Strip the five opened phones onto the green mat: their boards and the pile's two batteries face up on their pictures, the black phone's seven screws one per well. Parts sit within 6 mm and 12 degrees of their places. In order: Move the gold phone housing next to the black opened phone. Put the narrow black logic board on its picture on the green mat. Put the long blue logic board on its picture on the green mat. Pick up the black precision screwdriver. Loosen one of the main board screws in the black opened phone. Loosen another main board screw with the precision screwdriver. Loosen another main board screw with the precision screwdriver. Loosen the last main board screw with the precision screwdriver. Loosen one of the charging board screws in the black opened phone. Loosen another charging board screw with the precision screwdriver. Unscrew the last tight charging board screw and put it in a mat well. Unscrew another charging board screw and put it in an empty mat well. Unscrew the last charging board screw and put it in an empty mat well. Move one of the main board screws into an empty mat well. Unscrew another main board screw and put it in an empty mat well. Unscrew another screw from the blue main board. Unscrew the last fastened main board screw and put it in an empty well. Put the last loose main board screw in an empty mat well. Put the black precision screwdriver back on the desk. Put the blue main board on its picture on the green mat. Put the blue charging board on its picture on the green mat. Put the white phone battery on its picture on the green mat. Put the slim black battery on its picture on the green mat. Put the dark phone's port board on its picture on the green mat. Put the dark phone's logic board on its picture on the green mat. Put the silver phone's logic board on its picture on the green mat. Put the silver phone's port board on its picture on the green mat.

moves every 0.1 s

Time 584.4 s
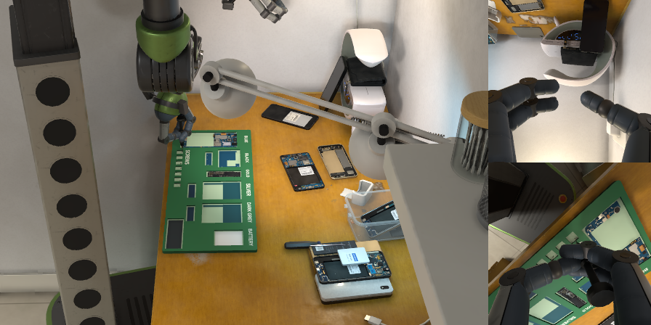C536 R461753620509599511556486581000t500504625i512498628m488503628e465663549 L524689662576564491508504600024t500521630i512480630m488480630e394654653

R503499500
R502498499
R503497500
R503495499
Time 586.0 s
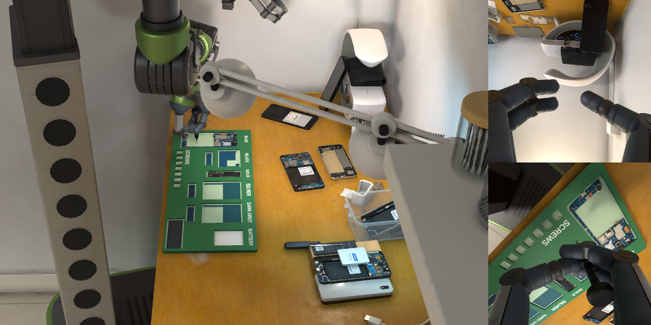C536 R473747619509599511556486581000t500504625i512498628m488503628e465663546 L524689662577564491508504600024t500521630i512480630m488480630e394654653

R562499492
R563499492
R563500493
R563500492
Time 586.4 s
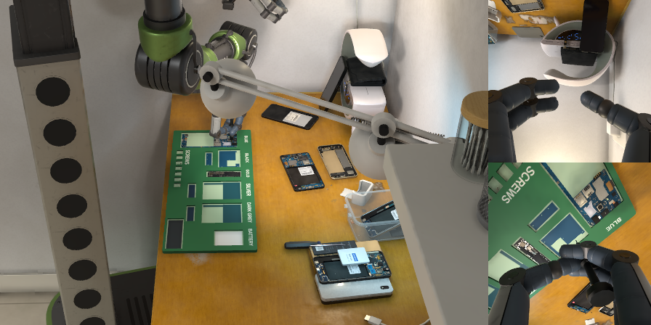C536 R494747617508599511556486581000t500504625i512498628m488503628e466663549 L524689662576564491508504600024t500521630i512480630m488480630e394654653

R563500492
R564500492
R561501492
R550504494
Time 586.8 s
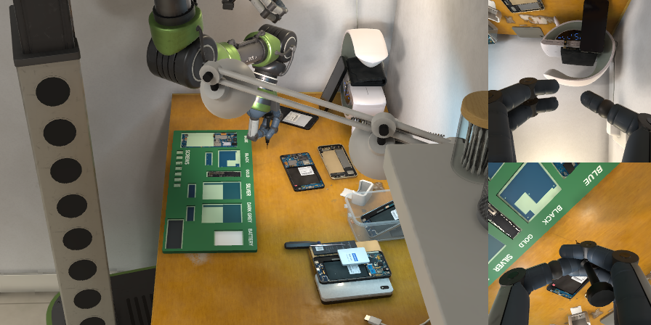C536 R515747614508599511556486581000t500504625i512498628m488503628e472662555 L524689662576564491508504600024t500521630i512480630m488480630e394654653

R535508496
R518509498
R507508498
R501505499
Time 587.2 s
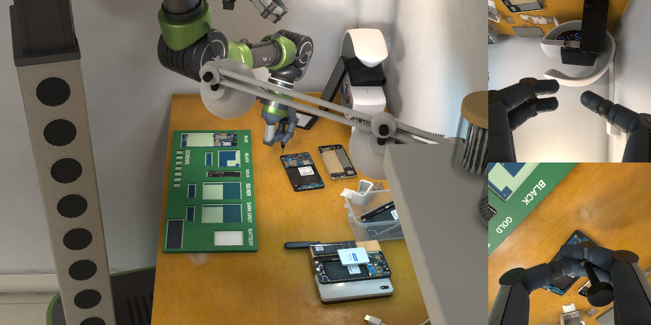C536 R522750614509599511556486581000t500504625i512498628m488503628e476661559 L525689662576564491508504600024t500521630i512480630m488480630e394654653

hold
hold
hold
R499501499
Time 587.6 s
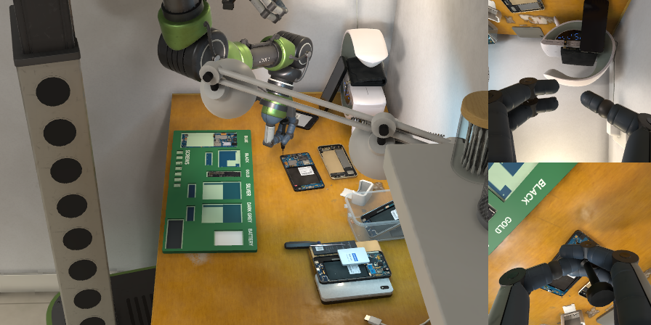C536 R522751614509599511556486581000t500504625i512498628m488503628e477661559 L524689662576564491508504600024t500521630i512480630m488480630e394654653

R499502498
R499503498
R499503499
R499503499
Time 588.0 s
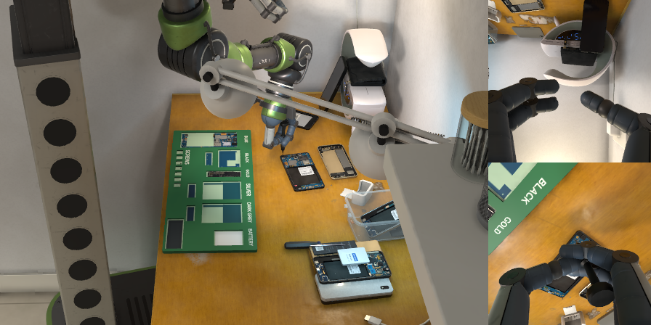C536 R522752613509599511556486581000t500504625i512498628m488503628e477661560 L524689662576564491508504600024t500521630i512480630m488480630e394654653

R499503500
hold
R500502500
hold
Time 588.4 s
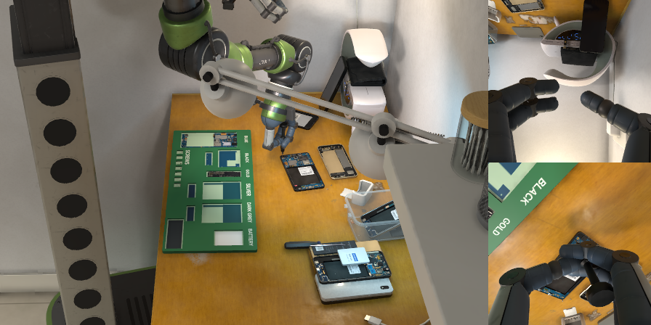C536 R522753614509599511556486581000t500504625i512498628m488503628e477661560 L524689662576564491508504600024t500521630i512480630m488480630e394654653

R500500499
R499498499
R499497499
R499496499
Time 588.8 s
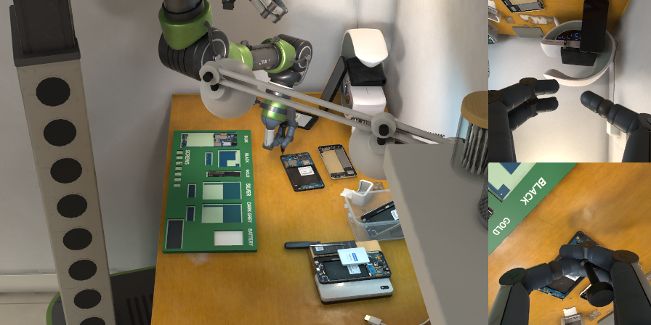C536 R522753613509599511556486581000t500504625i512498628m488503628e477661560 L524689662576564491508504600024t500521630i512480630m488480630e394654653

R499495499
R499493499
R499492499
hold
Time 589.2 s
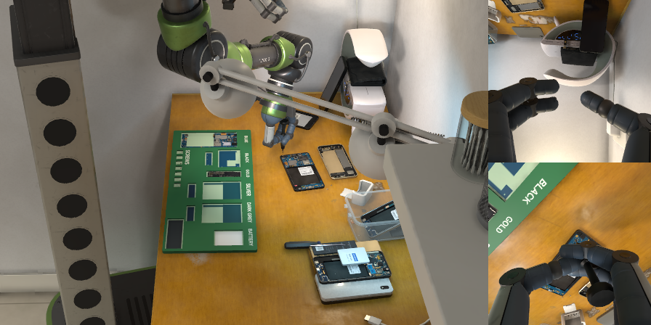C536 R522750613509599511556486581000t500504625i512498628m488503628e476661559 L524689662576564491508504600024t500521630i512480630m488480630e394654653

hold
hold
R500499500
hold
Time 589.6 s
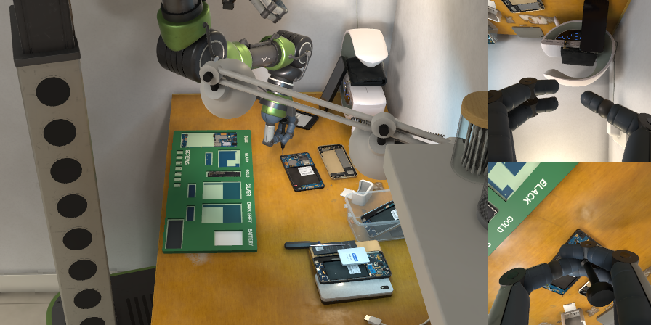C536 R522750613509599511556486581000t500504625i512498628m488503628e476661559 L524689662576564491508504600024t500521630i512480630m488480630e394654653

hold
R487497499500497500500
R473495497501494500500
R456493496501489501500
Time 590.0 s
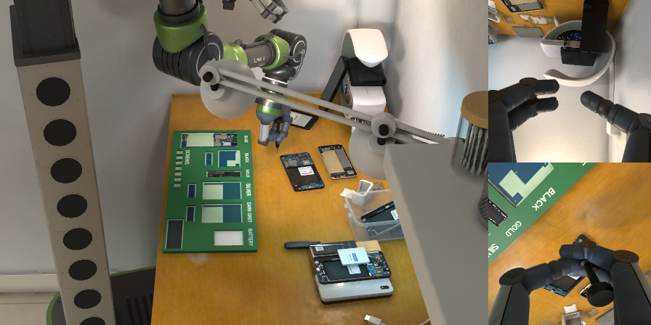C536 R517749613509599512553486584000t500504625i512498628m488503628e474662557 L525689662576564491508504600024t500521630i512480630m488480630e394654653

R446492496502487502500
R440493497502485502500
R438494498502487502500
R438495499501496501500
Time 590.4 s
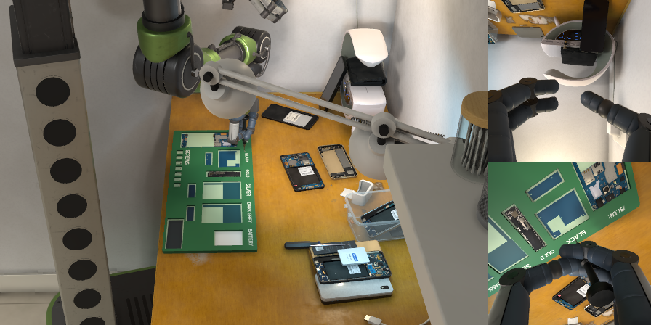C536 R497747613505599514539485591000t500504625i512498628m488503628e466663548 L524689662577564491508504600024t500521630i512480630m488480630e394654653

R438496501500507501500
R437498503498516500500
R437499505497520500500
R436500505497522500500
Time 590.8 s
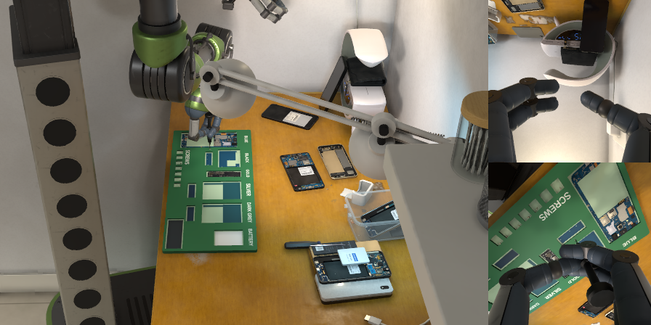C536 R476746614508599511554486583000t500504625i512498628m488503628e464663542 L524689662576564491508504600024t500521630i512480630m488480630e394654653

R439501505497522500500
R451505504498518500500
R466509503498513501500
R482510502
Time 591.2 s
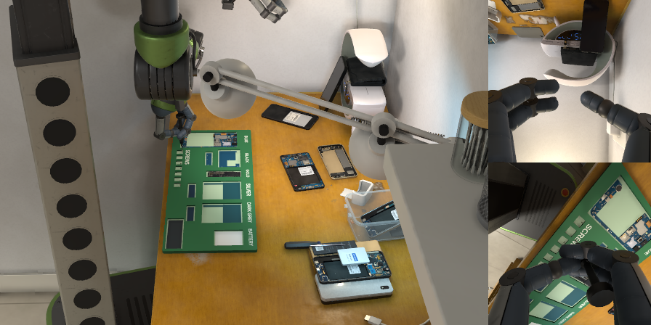C536 R460748615511599506569488572000t500504625i512498628m488503628e465663542 L524689662577564491508504600024t500521630i512480630m488480630e394654653

R492509501500503501500
hold
hold
hold
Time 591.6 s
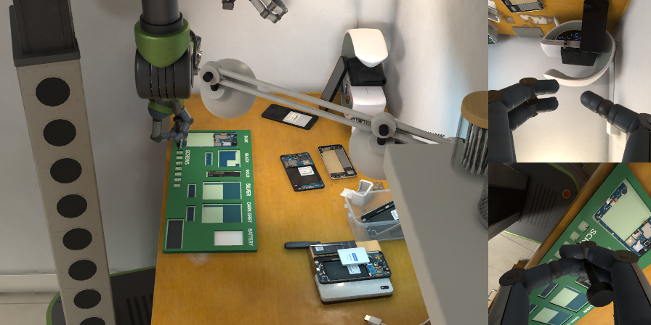C536 R459750615510599506570488571000t500504625i512498628m488503628e465663543 L524689662576564491508504600024t500521630i512480630m488480630e394654653

hold
R500504500
R501507500
R502509500
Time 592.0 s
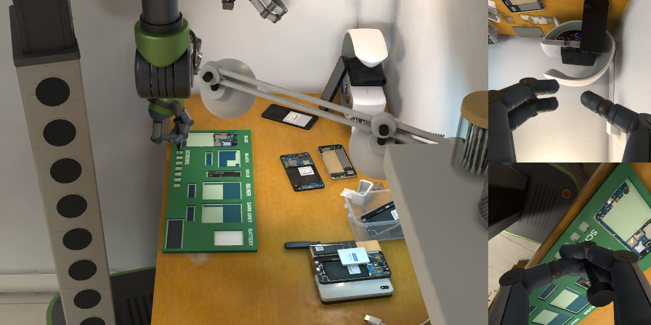C536 R459751615510599506570488571000t500504625i512498628m488503628e465663543 L524689662576564491508504600024t500521630i512480630m488480630e394654653

R503508500
R503505500
R504502500
R504501500
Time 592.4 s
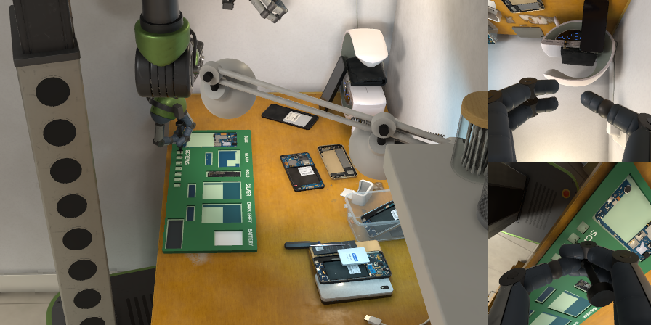C536 R460753615510599506570488571000t500504625i512498628m488503628e465663544 L524689662576564491508504600024t500521630i512480630m488480630e394654653

R504500499
R503499499
R503499499
R503497500
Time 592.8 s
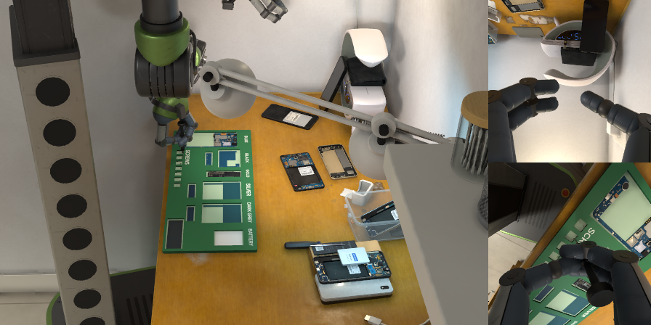C536 R462753615510599506570489571000t500504625i512498628m488503628e465663544 L524689662576564491508504600024t500521630i512480630m488480630e394654653

R503495500
R503492500
R503491499
R502493499
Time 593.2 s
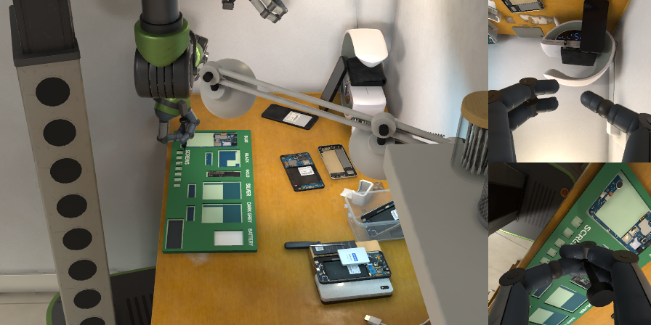C536 R463750615510599506570488571000t500504625i512498628m488503628e465663543 L524689662576564491508504600024t500521630i512480630m488480630e394654653

R501496499
hold
hold
hold
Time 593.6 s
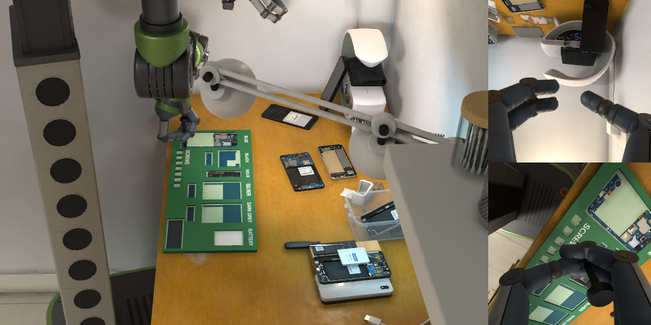C536 R463750615510599506570488571000t500504625i512498628m488503628e465663543 L524689662576564491508504600024t500521630i512480630m488480630e394654653

R506499496497508499500 L499503496500502500500
R513497491494516499500 L497508493500505501500
R521495485491525499500 L495513488500507502500
R526494482488531500500 L494516485501509502500
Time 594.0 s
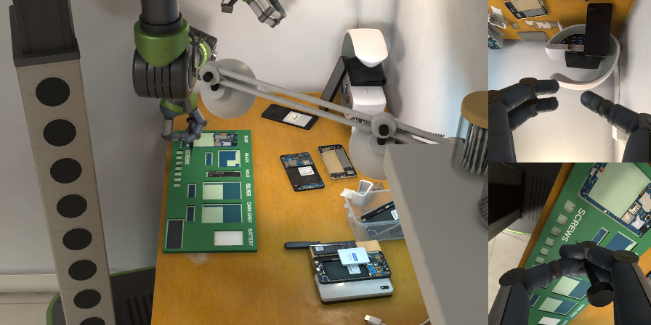C536 R468749612511599497582492557000t500504625i512498628m488503628e465663543 L523692660575565487514504599024t500521630i512480630m488480630e393654653

R529494479487535500500 L494517483501510502500
R531494479486537502500 L493518483501511502500
R532493478486537503500 L493518483501511503500
R532493478486537504500 L493519483501511503500
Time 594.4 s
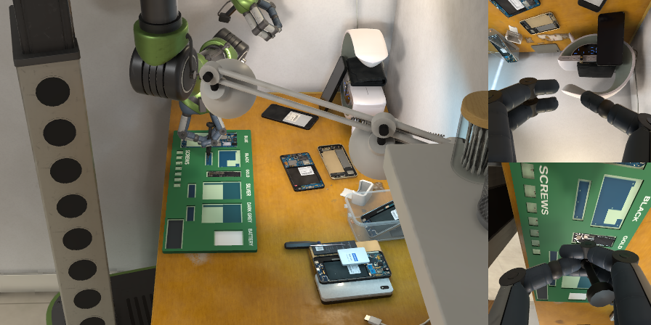C536 R478747604503597478598501518000t500504625i512498628m488503628e465663544 L521698654571567479526503597024t500521630i512480630m488480630e391653654

R533493478487537506500 L494518482501510503500
R532494478488537507500 L494518483501510502500
R532494478489537508500 L494518483501510502500
R532495479489537509500 L494518483501511502500
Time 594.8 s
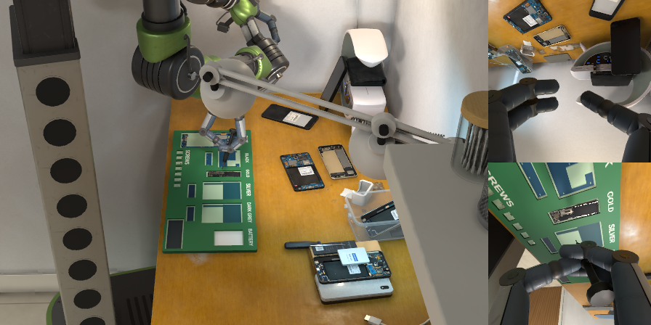C536 R489745597481593467596510473000t500504625i512498628m488503628e466663547 L519705648566569472537502593024t500521630i512480630m488480630e391652655

R530495482491537510500 L493518482501511502500
R528496487492537511500 L493518482501511502500
R523497492492537509500 L493518483502510502500
R520498496492537507500 L493518483502510502500
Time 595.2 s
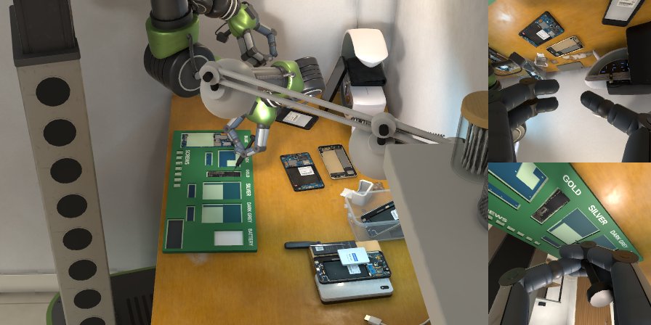C536 R498743593456586472573516434000t500504625i512498628m488503628e471663550 L517711642561572465548502588024t500521630i512480630m488480630e391652656

R516499500490537504500 L493518483502510502500
R514500502490537503500 L493518482501511502500
R512500504489538503500 L493518482501511502500
R511501505490538504500 L494518483502511502500
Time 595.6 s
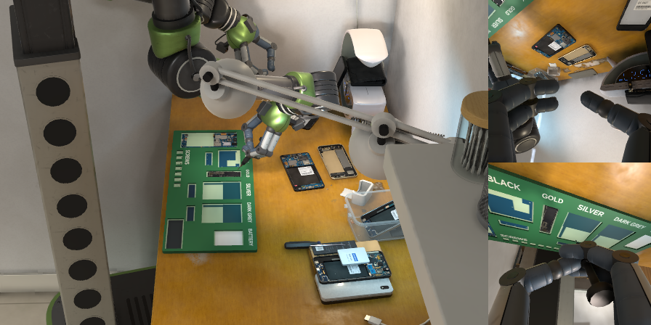C536 R502743594443580485536508407000t500504625i512498628m488503628e472663549 L515718636554574459559502581024t500521630i512480630m488480630e392653658

R511501507490538505500 L494518483502510502500
R510501508491537507500 L493518483502510502500
R509502509492538508500 L493518482502510502500
R508502510493538509500 L493519482502510502500
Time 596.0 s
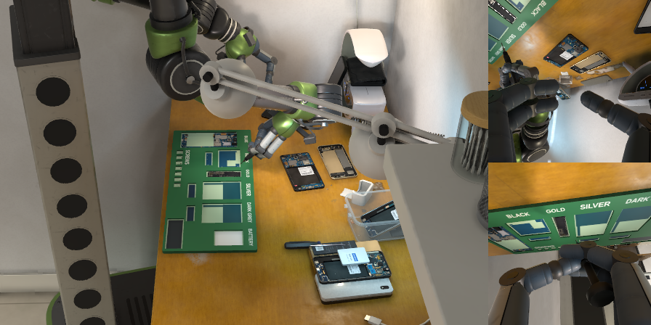C536 R506744597433574505492499400000t500504625i512498628m488503628e471663547 L513724630547576455568501573024t500521630i512480630m488480630e394654660

R507502510494538509500 L493518483502511502500
R507502510496538510500 L493518483502511502500
R507502510497538510500 L493518483502511501500
R507502510498538511500 L493518482502510501500
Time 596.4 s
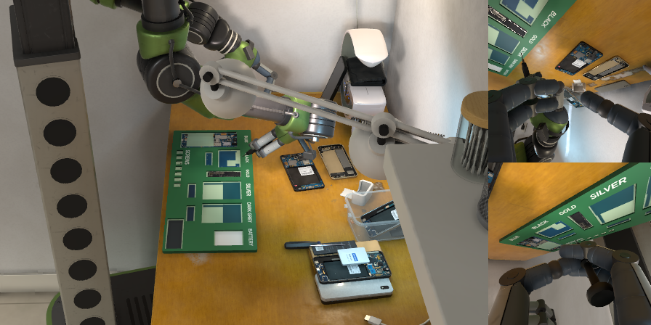C536 R508744601433567531450490414000t500504625i512498628m488503628e466663545 L510731624540578452577501564024t500521630i512480630m488480630e397655661

R507502510500538511500 L493518482502510501500
R506502510501538511500 L494518482503510501500
R505502509503538510500 L494518483503510501500
R503504507503536510500 L493518483503511501500
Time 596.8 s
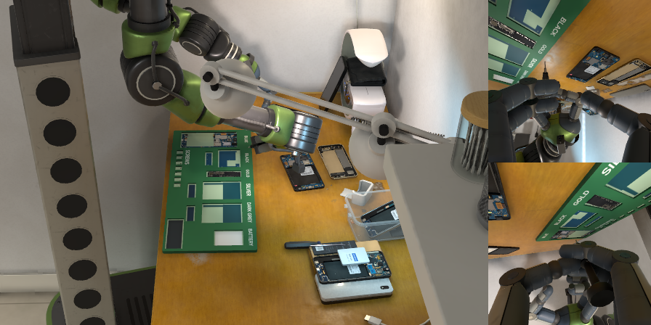C536 R511745605445558560420482443000t500504625i512498628m488503628e459663543 L508737619533580450584500555024t500521630i512480630m488480630e401656663

R502509506503526507500 L493518483502511501500
R502513505502515504500 L494517483502510501500
R502514504 L495515485502508501500
R501512502500502500500 L496512489502506501500
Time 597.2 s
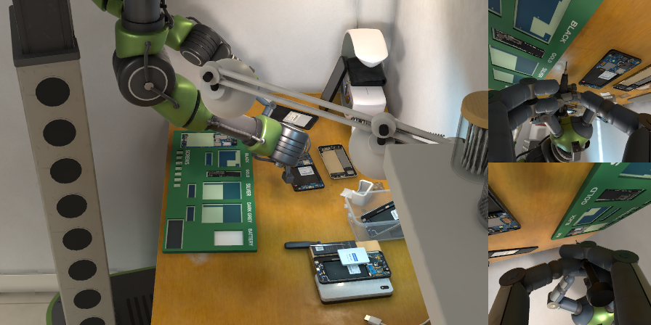C536 R512749607454553571411479459000t500504625i512498628m488503628e456663542 L506743613526582449589500545024t500521630i512480630m488480630e405657663

L498507493501504501500
L498503497
hold
hold
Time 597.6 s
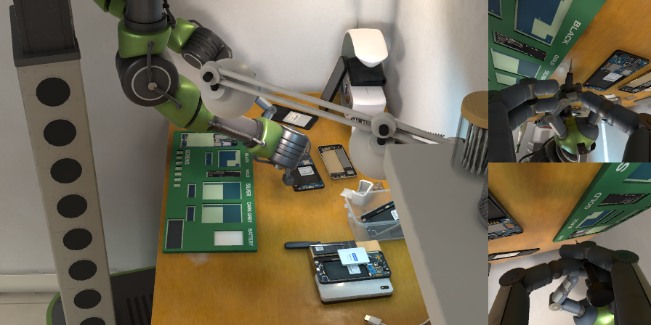C536 R512750607455554571411479459000t500504625i512498628m488503628e457663543 L506744612524582448590500543024t500521630i512480630m488480630e406658663

hold
hold
L501505497
L503510493
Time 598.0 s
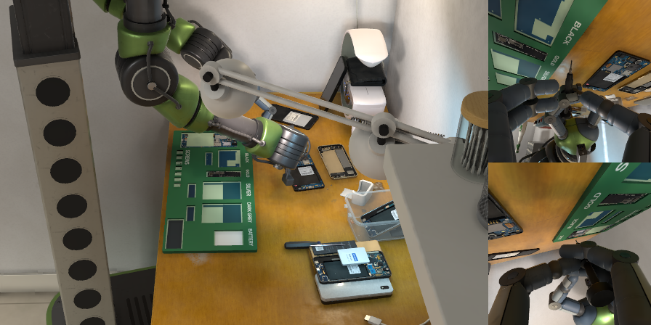C536 R512750607455554571411479459000t500504625i512498628m488503628e457663543 L506745612524582448590500543024t500521630i512480630m488480630e406658663

L504514490
L504515489
L504516489
L503515490
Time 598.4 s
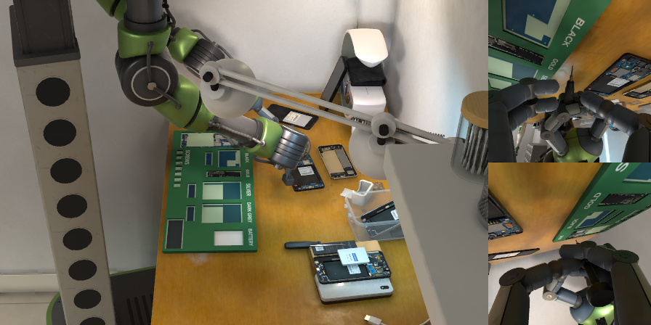C536 R512750607455554571411479459000t500504625i512498628m488503628e457663543 L508750608524582448590500543024t500521630i512480630m488480630e411659663

L503510493499500499500
hold
L500501499
hold
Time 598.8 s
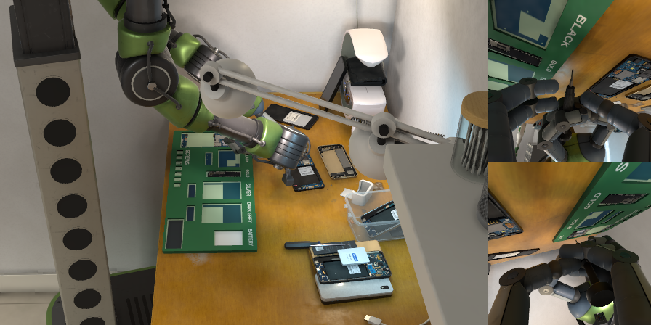C536 R512750607455554571411479459000t500504625i512498628m488503628e457663543 L508752607525581448590500543024t500521630i512480630m488480630e414660662

hold
hold
Lt500495500i500505500m500505500
hold
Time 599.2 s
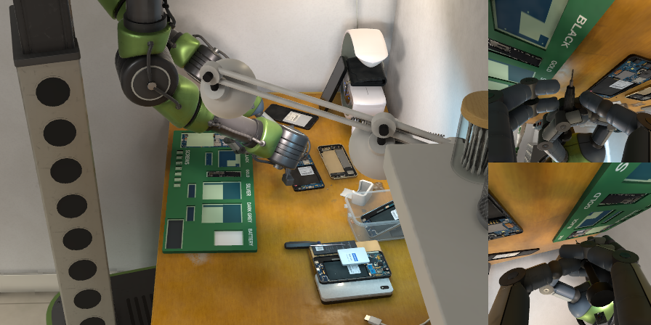C536 R512750607455554571411479459000t500504625i512498628m488503628e457663543 L508752607525581448590500543019t500519630i512482630m488482630e414660662

Lt500495500i500505500m500505500
Lt500495500i500505500m500505500
Lt500495500i500505500m500505500
Lt500495500i500505500m500505500
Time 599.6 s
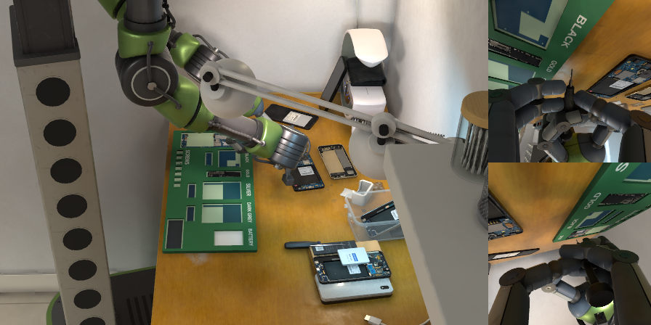C536 R512750607455554571411479459000t500504625i512498628m488503628e457663543 L508752607525581448590500543009t500513630i512488631m488487631e414660662

Lt500500499i500505500m500499500
Rt500512490i500488492m500491494 Lt500497498i500502499m500502499
Rt500509493i500490494m500493496 Lt500491494i500505496m500507496
Lt500486490i500508494m500511494
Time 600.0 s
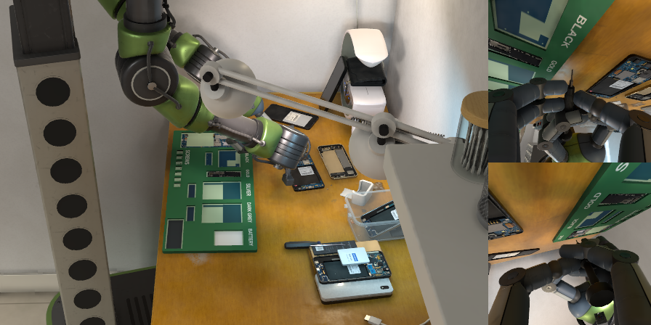C536 R512750607455554571411479459000t500504625i512498628m488503628e457663543 L508752607525581448590500543006t500512629i512489630m488488630e414660662

Lt500486490i500510494m500511494
hold
Lt500487492
hold
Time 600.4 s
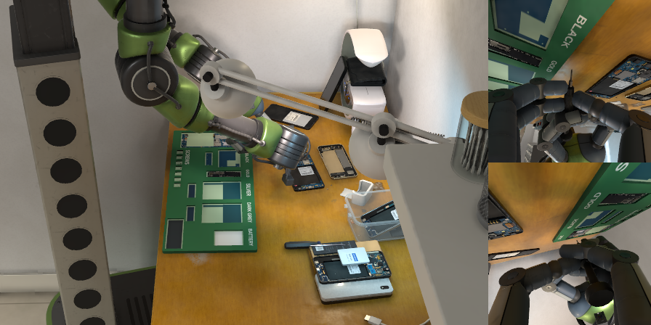C536 R512750607455554571411479459000t500504625i512498628m488503628e457663543 L508752607525581448590500543005t500511628i512490630m488489630e414660662

Lm500511494
hold
Rt500508494i500491495m500494496
Rt500505497i500494497m500497498
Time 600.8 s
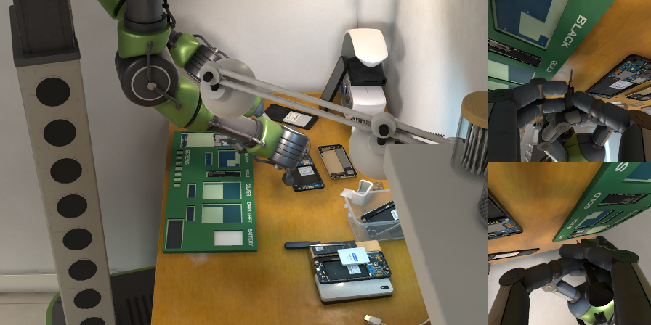C536 R512750607455554571411479459000t500504625i512498629m488503628e457663543 L508752607525581448590500543005t500511628i512490630m488489630e414660662

Rt500502499i500496498m500499499
R501498497t500500501i500498499m500501500
R502496494t500499501i500498500m500501500
R502495493t500499501i500499500m500501500
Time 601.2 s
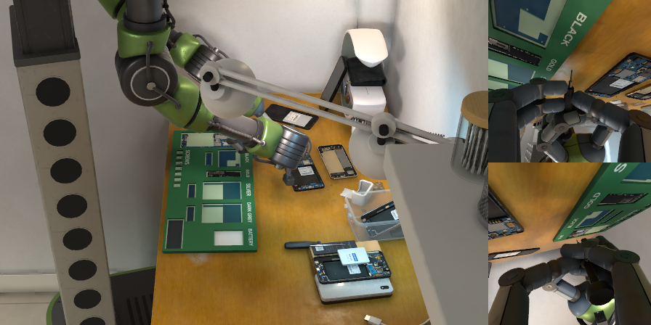C536 R513749607455554571411479459000t500503626i512499630m488505629e456663543 L508752606525581447590500543005t500511628i512490630m488488630e414660662

R502495493t500499501m500501500
R502495493i500499500m500502500 Lt500488493
R503495493t500499501m500502500 L497502502501500501500
Rt500498502
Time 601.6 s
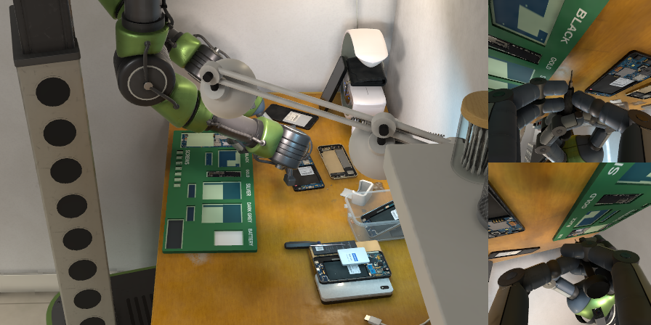C536 R513748605455554571411479459000t500502627i512499630m488506630e456663543 L509751606525581448590500543005t500511628i512490630m488488630e414660662

Ri500499500
Rm500502500
Ri500500499
hold
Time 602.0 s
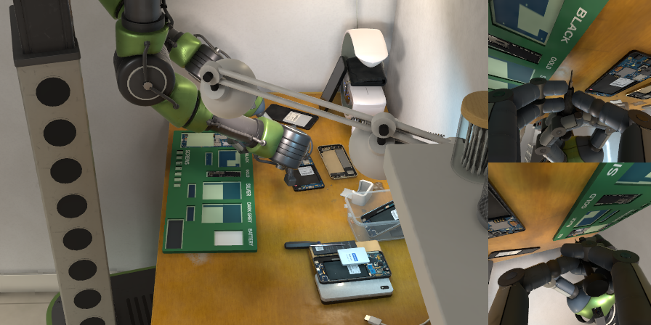C536 R513748605455554571411479459000t500502627i512499631m488506630e455663543 L509751606525582448590500543005t500511628i512490630m488488630e414660662

hold
R501497497t500495502i500502500m500503500
Rt500485503i500512501m500510501 L497502503m500512492
R499496496t500480502i500518500m500517500
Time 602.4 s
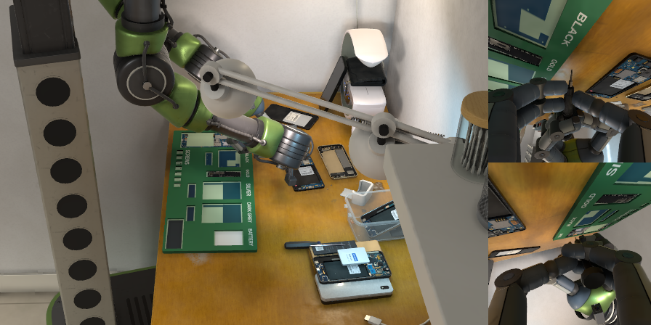C536 R514748604455554571411479459000t500497627i512503630m488511631e455663543 L508752607525582448590500543005t500511628i512490630m488489630e414660662

R498497496t500477503i500522501m500517500
R496498497t500481501i500519500m500513500
R497497497m500506500
R497497496
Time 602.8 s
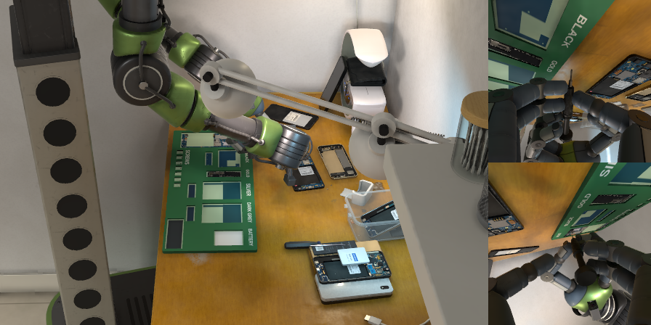C536 R513747603455554571411479459035t500474630i512525631m488526631e454662543 L508752607525582448590500543005t500511628i512490630m488489630e414660662

R499496495
R500495493
R503493492
R505490488
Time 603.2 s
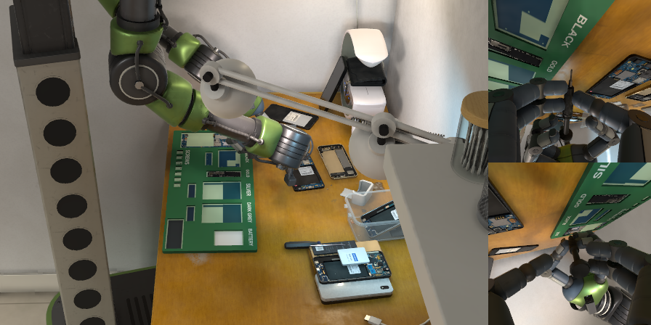C536 R513745601455554571411479459036t500473630i512526630m488526631e453662543 L508752607525582448590500543005t500511628i512490630m488489630e414660662

R507488484
R508486482
R508486482
R505490487 Lt500489493i500510494
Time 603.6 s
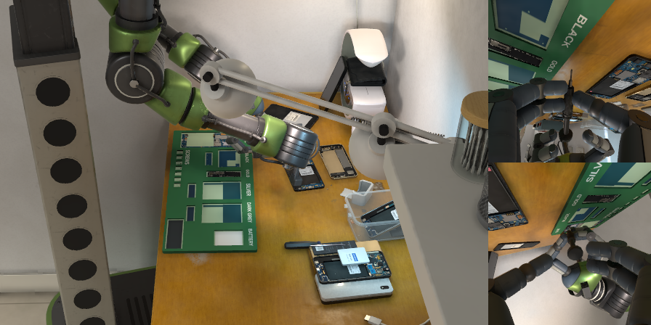C536 R516740595455554571411479459036t500473630i512526630m488526631e452662544 L508752607525582448590500543005t500511628i512490630m488489630e414660662

R503494493
hold
hold
hold
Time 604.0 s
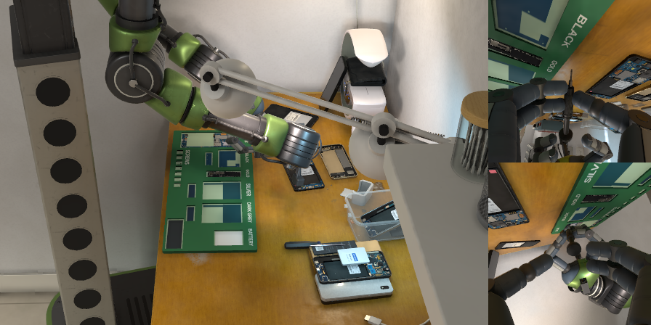C536 R516740594455554571411479459036t500473630i512526630m488526631e452662544 L508752607525582448590500543005t500511628i512490630m488489630e414660662

R504499501498493499500 Lt500490495i500509495m500510494
R510499502496484498500 Lt500492496i500508496m500509495
R517498503495474496500 Lt500493497i500507496m500508496
R521499503494467495500 Lt500494497i500506497m500507496
